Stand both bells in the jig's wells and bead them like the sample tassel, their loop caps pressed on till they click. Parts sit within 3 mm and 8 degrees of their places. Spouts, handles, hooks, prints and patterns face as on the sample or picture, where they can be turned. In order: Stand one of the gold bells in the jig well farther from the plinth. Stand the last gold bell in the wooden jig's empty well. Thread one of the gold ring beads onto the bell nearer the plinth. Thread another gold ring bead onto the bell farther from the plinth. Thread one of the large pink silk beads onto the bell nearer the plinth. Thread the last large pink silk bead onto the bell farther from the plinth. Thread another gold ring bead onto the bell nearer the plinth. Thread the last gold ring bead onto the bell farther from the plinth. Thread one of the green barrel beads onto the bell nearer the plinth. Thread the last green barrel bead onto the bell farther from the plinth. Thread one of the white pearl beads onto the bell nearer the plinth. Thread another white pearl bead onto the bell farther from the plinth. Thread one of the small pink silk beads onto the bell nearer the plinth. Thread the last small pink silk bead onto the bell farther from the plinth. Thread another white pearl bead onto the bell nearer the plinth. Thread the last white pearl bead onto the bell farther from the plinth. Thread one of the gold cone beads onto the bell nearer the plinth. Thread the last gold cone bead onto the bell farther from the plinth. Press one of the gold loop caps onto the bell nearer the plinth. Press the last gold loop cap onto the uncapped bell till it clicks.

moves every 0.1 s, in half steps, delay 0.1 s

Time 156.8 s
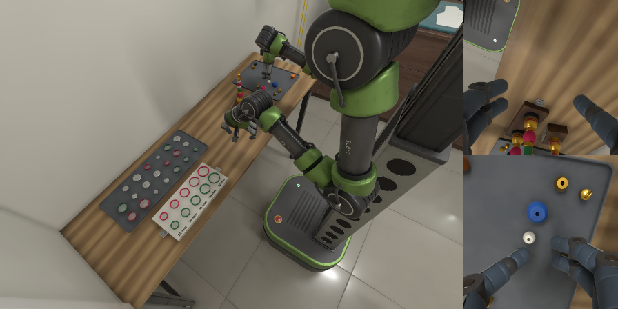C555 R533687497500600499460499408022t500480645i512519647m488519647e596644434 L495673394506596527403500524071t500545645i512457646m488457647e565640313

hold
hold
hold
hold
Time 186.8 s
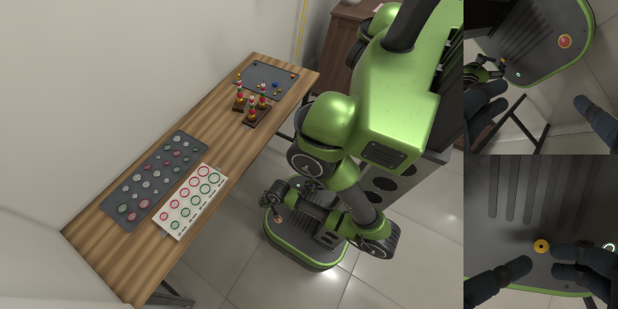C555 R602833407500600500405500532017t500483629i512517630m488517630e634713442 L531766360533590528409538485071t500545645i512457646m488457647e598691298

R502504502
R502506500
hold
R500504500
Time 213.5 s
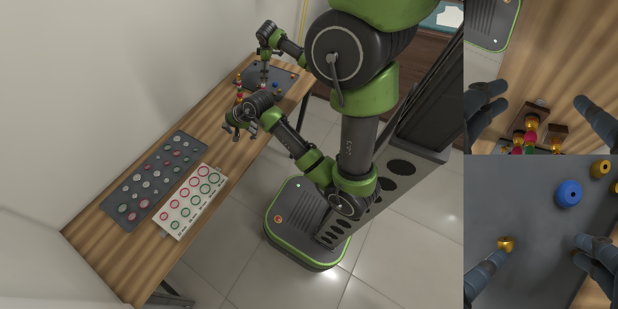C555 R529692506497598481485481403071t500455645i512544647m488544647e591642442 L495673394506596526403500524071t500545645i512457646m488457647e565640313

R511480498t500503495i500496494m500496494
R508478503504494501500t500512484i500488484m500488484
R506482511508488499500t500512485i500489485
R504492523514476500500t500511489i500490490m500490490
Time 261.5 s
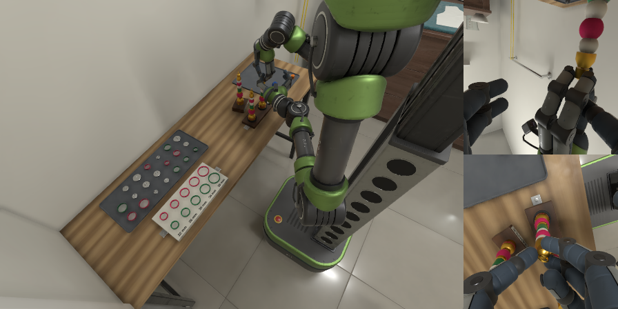C555 R521655454500600500566500425004t500489645i512509646m488510646e604645427 L531650447507501600400500507072t500545645i512456646m488457647e544640304

L493498470
hold
hold
hold
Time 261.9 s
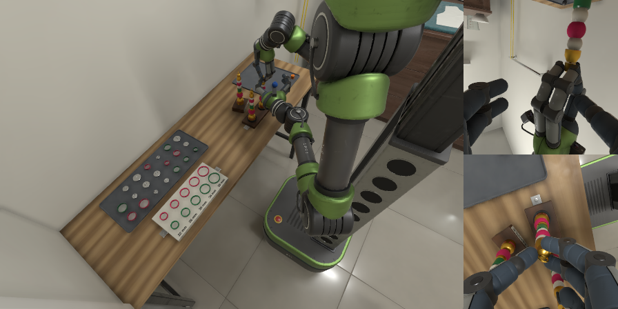C555 R521655454500600500566500425004t500489645i512509646m488510646e604645427 L529650441507501600400500507072t500545646i512456646m488457647e545638299

L502500498
hold
L501500494
R502500498500508500500 L498498477
R502500498500516500500 L495494455500498500500
R502500498500528500500 L507482428502486500500
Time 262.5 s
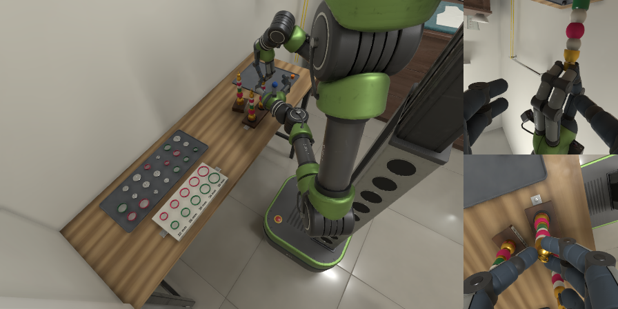C555 R521655454500600500565500424004t500489645i512509646m488510646e604645427 L529650440507501600400500507072t500545646i512456646m488457647e545637298

R502500498500540500500 L524470411502476500500
R502500498500548500500 L536464415502470500500
R502500500500552500500 L537466431502472500500
R502500500500552500500 L527478458500480500500
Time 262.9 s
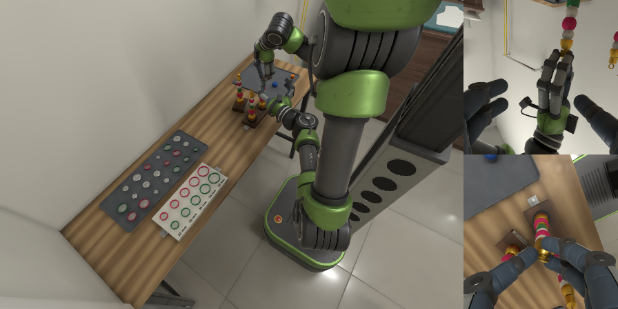C555 R521655453500600500551500414004t500489645i512509646m488510646e602645427 L531646429498500600400500498072t500545646i512456646m488457647e537632289

R502502500500550500500
R502502500500540500500
R502502500500530500500t500504499i500498499m500497499
Rt500501500i500499500m500499500
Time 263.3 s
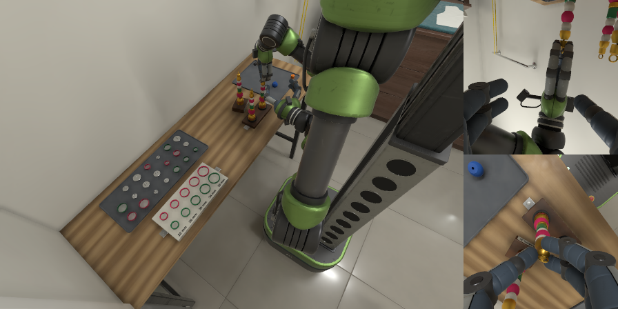C555 R521656454500600500527500404004t500489645i512509646m488510646e599645427 L533644423489500599401500489072t500545646i512456646m488457647e526631291

R502502498t500499500i500501500m500501500 L502498498
R502502498t500498500i500502500m500502500
Rt500496500i500504500m500504500
Rt500495500i500505500m500505500
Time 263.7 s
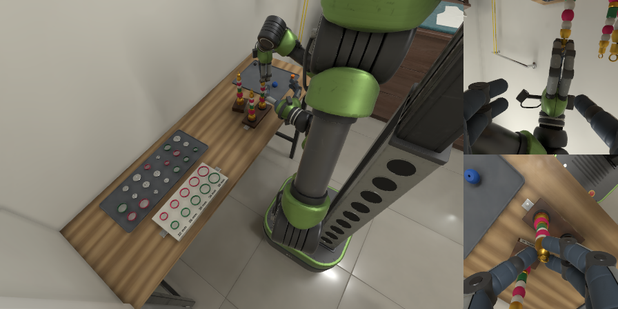C555 R521656453500600500519500402006t500487645i512510646m488511647e598645428 L533644423489500599401500489072t500545646i512456646m488457647e526631291

Rt500495500i500507500m500506500
Ri500505500m500504500
hold
hold
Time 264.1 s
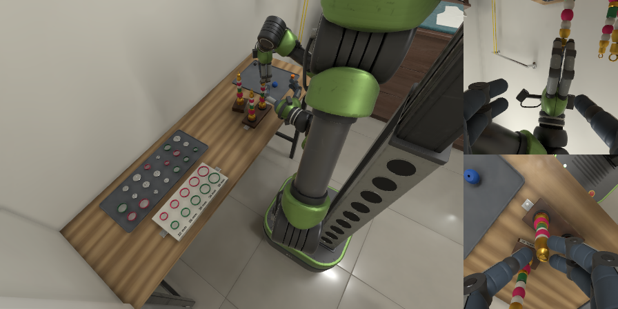C555 R521656453500600500519500402017t500482645i512516646m488517647e598645428 L533644423489500599401500489072t500545646i512456646m488457647e526631291

R502500500500492500500
R502500500500484500500
R502500502500470500500
R502500502500460500500
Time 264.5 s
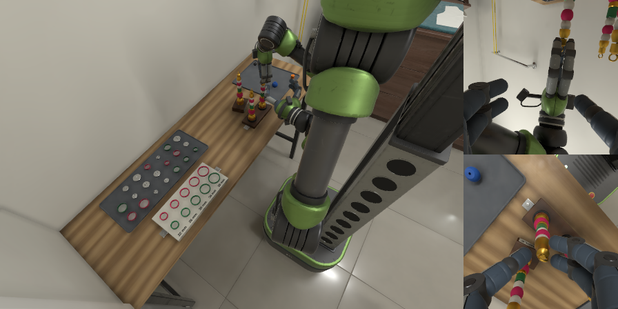C555 R521657453500600500524500403019t500481645i512517647m488518647e598645428 L533644423489500599401500489072t500545646i512456646m488457647e526631291

R502500502500452502500
R502500500502450502500
R502498500502448502500
R500498498502448502500
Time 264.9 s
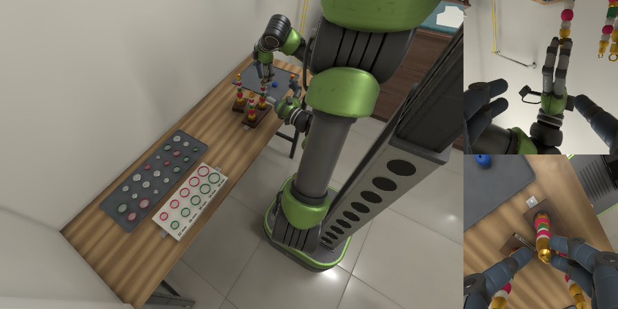C555 R521657454500600500547500412019t500481645i512517647m488518647e601645427 L533644423489500599401500489072t500545646i512456646m488457647e526631291

R500498498500456500500
R500500498500466500500
R502500500500480500500
hold
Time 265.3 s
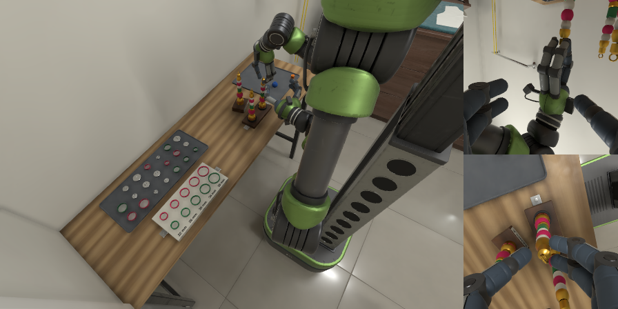C555 R521657454500600500566500425019t500481645i512517647m488518647e604645427 L533644423489500599401500489072t500545646i512456646m488457647e526631291

hold
Rt500504500i500496500m500496500
Rt500505500i500495500m500495500
Rm500495500
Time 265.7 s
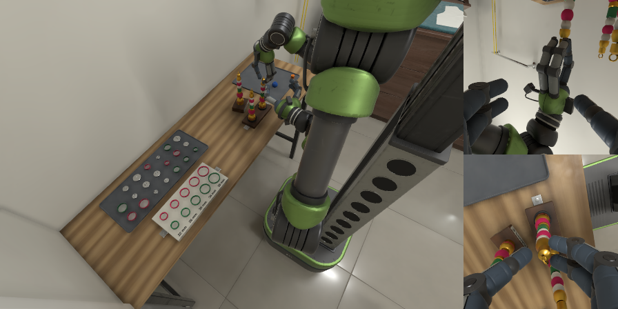C555 R521657454500600500568500426016t500483645i512516647m488516647e605645427 L533644423489500599401500489072t500545646i512456646m488457647e526631291

Rt500505500i500495500m500495500
Rt500502499i500498499m500498499
Rt500503499i500497499m500497499
Rt500501500i500499500m500499500
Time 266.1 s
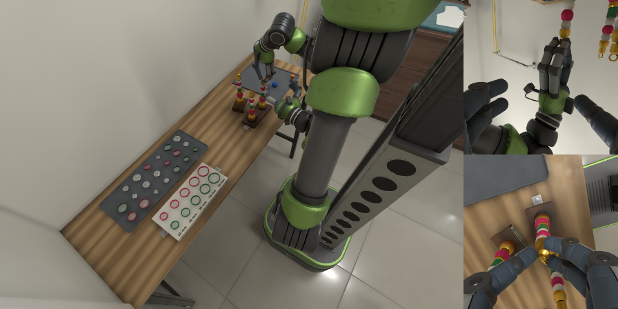C555 R521657454500600500568500426007t500488645i512512646m488512646e605645427 L533644423489500599401500489072t500545646i512456646m488457647e526631291

Rt500503500i500498500m500498500
Rt500503499
Rm500497499
Ri500497499
hold
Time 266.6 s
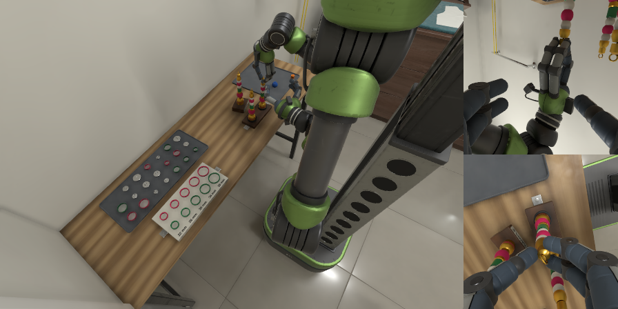C555 R521657454500600500568500426005t500489645i512511647m488511647e605645427 L533644423489500599401500489072t500545646i512456646m488457647e526631291

hold
R502496498500502500500
R502496498500506500500
R502494498500516500500
R502496500500528500500
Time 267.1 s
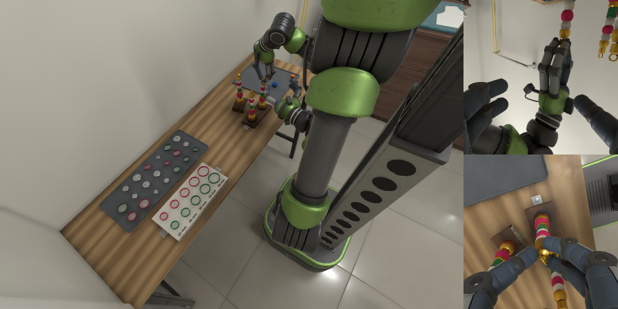C555 R521656454500600500566500425005t500489645i512510646m488511647e605645427 L533644423489500599401500489072t500545646i512456646m488457647e526631291

R502498500500538500500
R502500500500544500500
R502500500500546500500
R502500500500544500500
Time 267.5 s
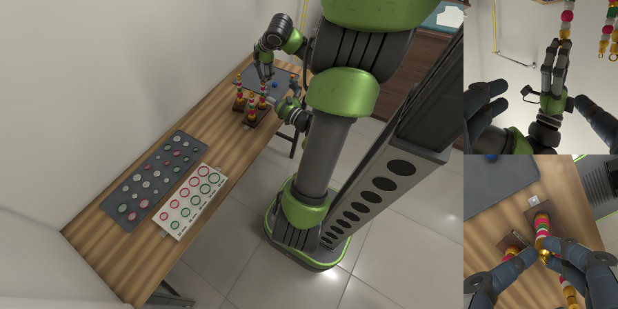C555 R521656454500600500551500414005t500489645i512510646m488511647e603645427 L533644423489500599401500489072t500545646i512456646m488457647e526631291

R502498498500538500500
R502500498500528500500i500498499
R502500498500518500500t500501500i500499500m500499500
Rt500499500i500501500m500501500
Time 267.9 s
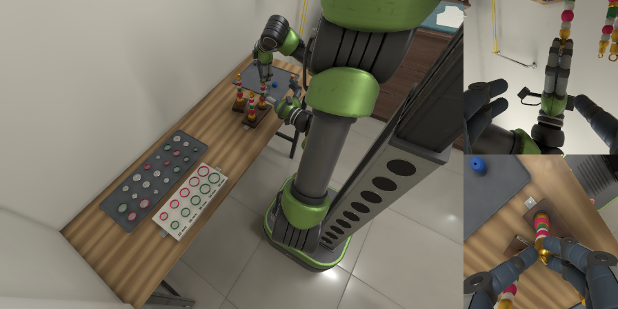C555 R521656454500600500533500406005t500489645i512510646m488511647e600645427 L533644423489500599401500489072t500545646i512456646m488457647e526631291

R504500501t500498500i500503500m500502500
Rt500496500i500504500m500504500
Rt500495500i500505500m500505500
R502500500i500505500m500505500
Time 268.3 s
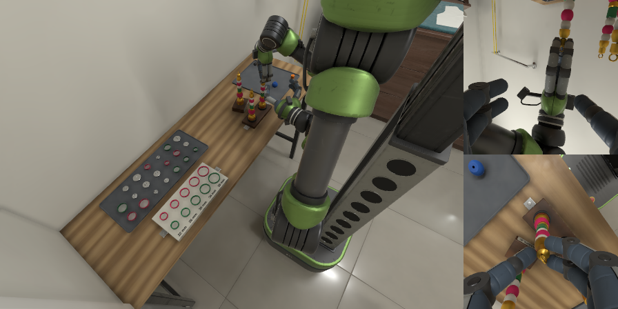C555 R521657454500600500531500405010t500486645i512513646m488513647e599645427 L533644423489500599401500489072t500545646i512456646m488457647e526631291

Rt500497500
hold
R502496498t500496500i500504500m500504500
R502476498500496500500t500496500
R505456505500488500500t500496500i500504500m500504500
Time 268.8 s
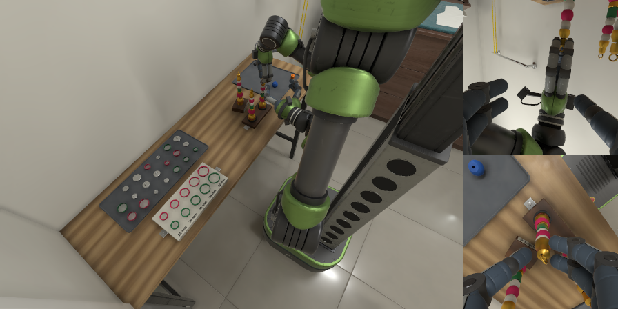C555 R521657454500600500531500405019t500481645i512518646m488518647e599645427 L533644423489500599401500489072t500545646i512456646m488457647e526631291

R520442529500478500500t500489500i500511500m500511500
R537444561500468500500t500487500i500513500m500513500
R556458592500462500500
R565476610502460500500
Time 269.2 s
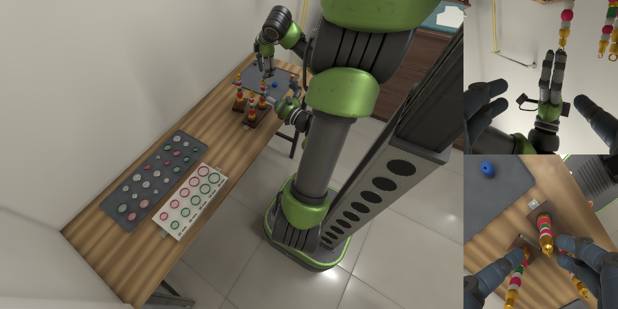C555 R523650457500600500539500408039t500471645i512527647m488527647e598645428 L533644423489500599401500489072t500545646i512456646m488457647e526631291

R562488603502466502500m500502500
R551496583502472502500
R532496552
R518498527
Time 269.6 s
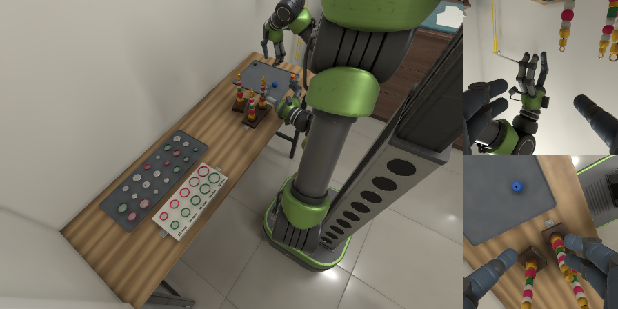C555 R532647473500600499556500417050t500466645i512533647m488533647e602645429 L533644423489500599401500489072t500545646i512456646m488457647e526631291

hold
hold
hold
hold
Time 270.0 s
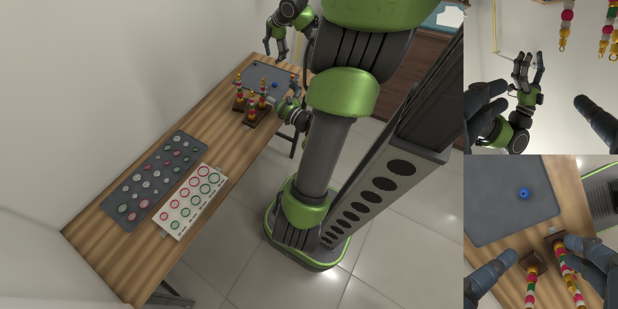C555 R534647476500600500559500419050t500466645i512533647m488533647e603645429 L533644423489500599401500489072t500545646i512456646m488457647e526631291

hold
hold
hold
hold
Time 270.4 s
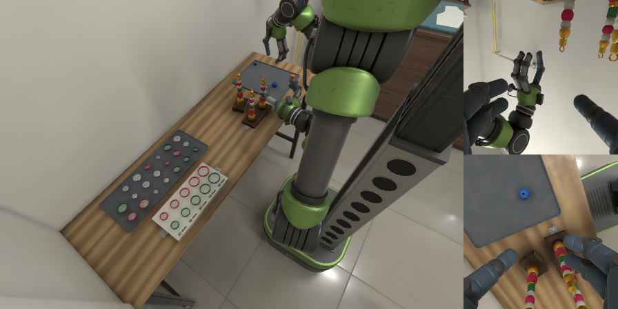C555 R534647476500600500559500419050t500466645i512533647m488533647e603645429 L533644423489500599401500489072t500545646i512456646m488457647e526631291

hold
hold
hold
hold
